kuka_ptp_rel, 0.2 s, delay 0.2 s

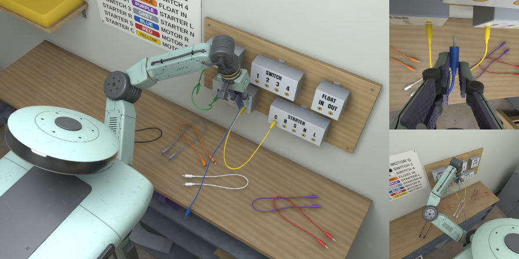R joints -38 116 60 91 -112 -100 -66, 701 -158 354, 23 -21 -95, 0 -98 22, 11. Torso joints 620. Base. Camera -202 -593 1410, 52 37 -77, 56 -83 -1

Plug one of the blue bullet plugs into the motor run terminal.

PTP_REL {A1 1.29, A2 0.78, A3 -1.61, A4 -2.84, A5 -0.74, A6 0.38, A7 -0.47}
GRIP(0.0)
